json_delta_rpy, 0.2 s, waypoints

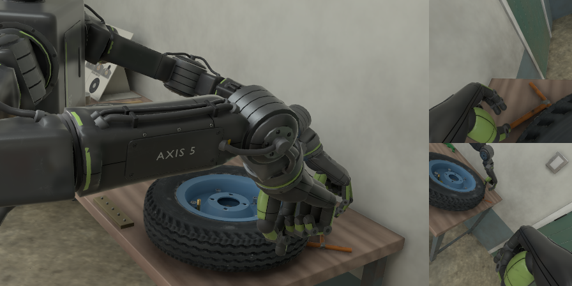R 423 -335 244, 0 -1 -100, 70 71 0, 0, tips 21 44 81, 18 48 125, 6 44 75, -10 40 66, -22 39 60. L 648 152 55, 0 1 -100, -97 25 0, 24, tips 15 -27 124, 23 -66 125, 6 -66 126, -10 -40 67, -21 -39 60. Base. Camera 265 -934 607, 9 93 -34, 99 -7 7

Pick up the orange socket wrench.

{"right": {"position": {"x": 0.2, "y": -0.1, "z": -0.1}, "rotation": {"roll": 0.5, "pitch": 0.0, "yaw": 0.0}, "thumb": {"thumb_x": 0.5, "thumb_y": -0.3, "thumb_z": 0.0}, "index": {"index_x": -0.6, "index_y": 0.1, "index_z": -0.3}, "middle": {"middle_x": 0.1, "middle_y": -0.3, "middle_z": 1.3}, "ring": {"ring_x": 0.5, "ring_y": 0.2, "ring_z": 0.1}, "little": {"little_x": 0.5, "little_y": -0.1, "little_z": 0.7}}, "left": {"position": {"x": -2.8, "y": 0.6, "z": -25.7}, "grip": 0.24, "thumb": {"thumb_x": 0.0, "thumb_y": 0.1, "thumb_z": 0.0}, "index": {"index_x": 0.0, "index_y": -0.2, "index_z": 0.0}, "middle": {"middle_x": 0.0, "middle_y": -0.6, "middle_z": -0.7}, "ring": {"ring_x": 0.1, "ring_y": -0.2, "ring_z": -0.2}, "little": {"little_x": 0.1, "little_y": 0.2, "little_z": 0.8}}, "base": {"forward": 0.2, "left": 0.0, "turn_left": 0.0}}
